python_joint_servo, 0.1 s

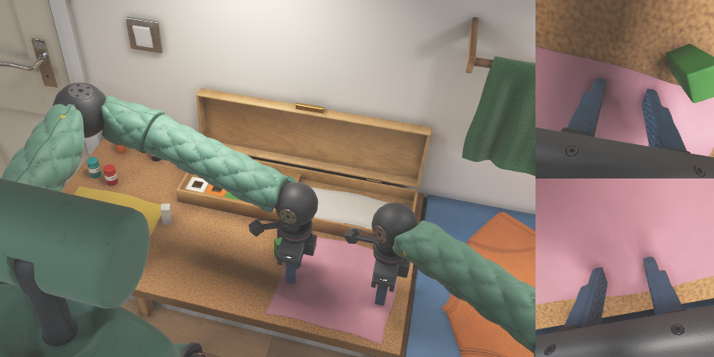R joints 86 76 -95 129 -97 84 -36, 571 -385 813, 0 -1 -100, 100 0 0, 39. L joints 94 11 -102 110 89 -78 9, 573 -185 814, 0 0 -100, 100 0 0, 39. Torso joints 548. Base. Camera -289 -382 1882, 71 21 -67, 29 -96 0
right.servo_j([1.502, 1.321, -1.651, 2.250, -1.688, 1.470, -0.634])
right.gripper.move(0.039)
left.servo_j([1.641, 0.187, -1.775, 1.927, 1.559, -1.363, 0.162])
left.gripper.move(0.039)
torso.move(0.548)
base.move(0.000, 0.000, 0.000)

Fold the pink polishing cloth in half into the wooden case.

right.servo_j([1.500, 1.322, -1.653, 2.249, -1.690, 1.467, -0.637])
right.gripper.move(0.034)
left.servo_j([1.639, 0.187, -1.777, 1.926, 1.557, -1.362, 0.162])
left.gripper.move(0.034)
